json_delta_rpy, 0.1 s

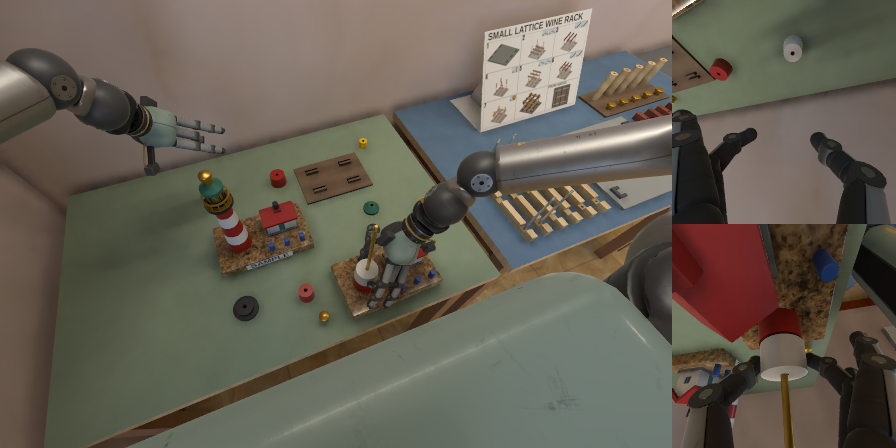R 360 -195 894, 2 56 -83, -100 8 4, 44, tips 0 -32 145, 23 80 145, 0 30 146, -23 78 145. L 763 115 1031, 51 -24 -83, 39 92 -2, 61, tips 0 40 145, 23 -98 133, 0 -39 147, -23 -95 135. Base. Head -21 57. Camera 121 -26 1530, 50 -19 -84, -36 -93 0

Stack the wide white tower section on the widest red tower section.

{"right": {"position": {"x": 0.3, "y": -0.1, "z": -0.5}, "grip": 0.24}, "left": {"grip": 0.48}}
